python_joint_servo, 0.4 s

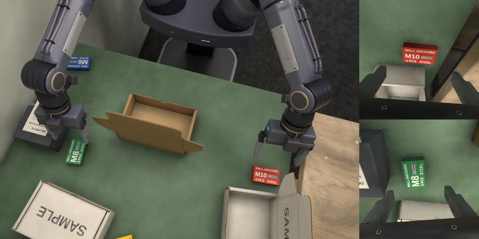R joints -10 56 -21 46 2 60 -12, 718 -216 905, 33 5 -94, -16 99 0, 82. L joints -27 48 -69 81 47 46 -41, 610 363 906, 43 5 -90, -13 99 0, 106. Torso joints 427. Base. Camera 843 142 1629, -34 -9 -93, -28 96 1
right.servo_j([-0.181, 0.969, -0.374, 0.808, 0.030, 1.046, -0.212])
right.gripper.move(0.082)
left.servo_j([-0.464, 0.840, -1.200, 1.420, 0.816, 0.809, -0.708])
left.gripper.move(0.106)
torso.move(0.427)
base.move(0.000, 0.000, 0.000)

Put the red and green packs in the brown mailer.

right.servo_j([-0.156, 1.027, -0.365, 0.776, 0.036, 1.016, -0.215])
left.servo_j([-0.398, 0.892, -1.142, 1.379, 0.847, 0.777, -0.717])
